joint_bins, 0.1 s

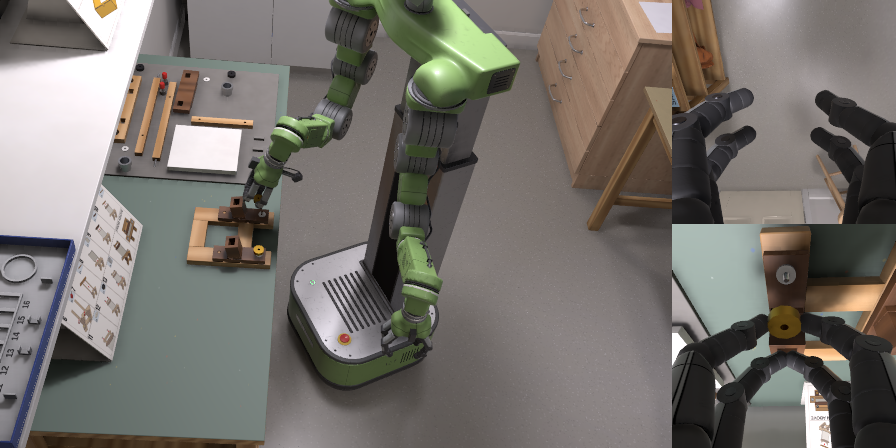R joints -37 -22 54 94 92 157 76, 417 -40 104, 31 -16 -94, 45 89 -1, 20, tips 18 -17 146, 18 19 146, -18 7 146, -18 -3 146. L joints 62 -20 50 88 106 164 16, 241 502 39, -1 0 -100, -88 47 1, 50, tips 18 33 146, 18 -33 147, -18 -33 147, -18 33 147. Torso joints 681. Base. Camera 945 1208 1579, -36 -55 -76, -89 44 10

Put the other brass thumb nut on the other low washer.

126 130 119 132 133 123 135 12 128 128 128 128 128 128 128 128 128 128 128 128 128 128 128 128 128 128 128 102 128 128 128 128 128 128 128 128 128 128 128 128 128 128 128 128
